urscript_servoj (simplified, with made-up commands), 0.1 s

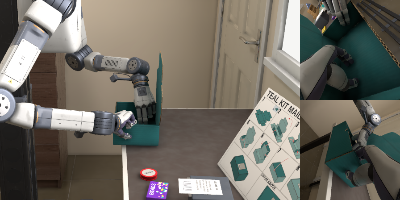R joints -34 35 -10 117 94 -37 -114, 303 -139 46, 51 33 -79, 5 91 41, 5, tips 14 41 121, 23 60 124, 6 62 126, -10 43 56, -22 42 51. L joints 3 24 -38 109 46 -64 -53, 363 30 21, 14 -4 -99, -3 100 -4, 40, tips 15 -19 125, 23 -73 125, 6 -74 126, -10 -40 66, -21 -39 59. Torso joints 767. Base. Camera 240 -1583 720, 9 93 -35, 100 -8 3
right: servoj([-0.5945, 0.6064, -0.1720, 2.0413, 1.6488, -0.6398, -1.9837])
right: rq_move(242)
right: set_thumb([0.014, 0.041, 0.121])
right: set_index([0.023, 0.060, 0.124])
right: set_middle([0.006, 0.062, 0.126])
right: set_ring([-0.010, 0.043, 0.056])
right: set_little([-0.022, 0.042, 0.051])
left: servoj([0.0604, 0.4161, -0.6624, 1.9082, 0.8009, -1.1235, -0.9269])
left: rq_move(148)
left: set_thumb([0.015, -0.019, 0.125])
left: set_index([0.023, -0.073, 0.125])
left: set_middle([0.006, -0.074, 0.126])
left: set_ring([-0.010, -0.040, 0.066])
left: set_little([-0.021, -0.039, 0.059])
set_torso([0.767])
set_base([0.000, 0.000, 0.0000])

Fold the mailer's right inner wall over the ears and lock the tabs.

right: servoj([-0.5683, 0.6458, -0.2399, 2.1187, 1.2971, -0.5912, -1.6851])
right: rq_move(254)
right: set_thumb([0.018, 0.050, 0.119])
right: set_middle([0.006, 0.053, 0.121])
left: servoj([0.0556, 0.4177, -0.6644, 1.8849, 0.8030, -1.1086, -0.9445])
left: rq_move(137)
left: set_thumb([0.015, -0.015, 0.125])
left: set_index([0.024, -0.076, 0.126])
left: set_middle([0.006, -0.075, 0.125])
left: set_ring([-0.010, -0.040, 0.065])
